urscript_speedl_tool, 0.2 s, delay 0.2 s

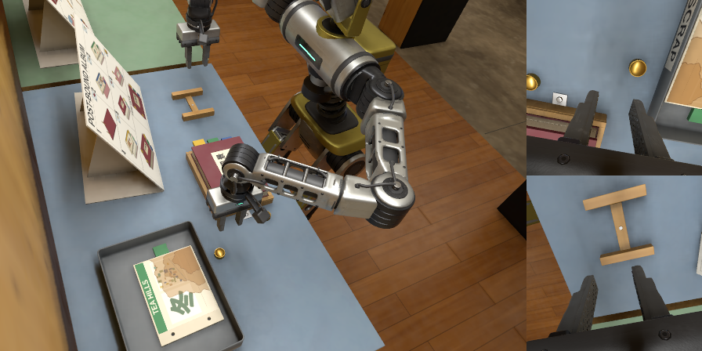R -73 764 1047, 0 100 0, -90 0 -44, 39. L 56 816 535, 0 100 0, -90 0 -44, 35. Base. Camera 906, 12 76 64, 99 -16 0

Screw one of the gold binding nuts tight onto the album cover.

speedl(in_tool([0.000, 0.000, 0.000, 0.00, 0.00, 0.00]), a=5) # right
rq_move(164) # right
speedl(in_tool([0.023, 0.024, 0.001, 0.00, 0.00, 0.00]), a=5) # left
rq_move(173) # left
set_base([0.000, 0.000, 0.00])
